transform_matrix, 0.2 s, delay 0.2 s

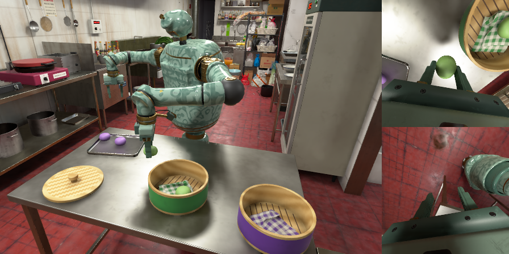R 385 -302 144, 0 0 -100, -96 26 0, 60. L 471 362 111, 0 -1 -100, 50 87 -1, 44. Base. Camera 762 1062 554, -51 -75 -42, -83 56 1
right matrix: -0.265 -0.964 0.000 0.385 -0.964 0.265 0.002 -0.302 -0.002 0.000 -1.000 0.144; gripper: 0.060
left matrix: -0.868 0.496 -0.005 0.471 0.496 0.868 -0.011 0.362 -0.001 -0.012 -1.000 0.111; gripper: 0.044
base: 0.000 0.000 0.000

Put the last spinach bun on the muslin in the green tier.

right matrix: -0.265 -0.964 0.000 0.386 -0.964 0.265 0.002 -0.302 -0.002 0.000 -1.000 0.144
left matrix: -0.859 0.512 -0.007 0.469 0.512 0.859 -0.007 0.456 0.003 -0.009 -1.000 0.128; gripper: 0.043
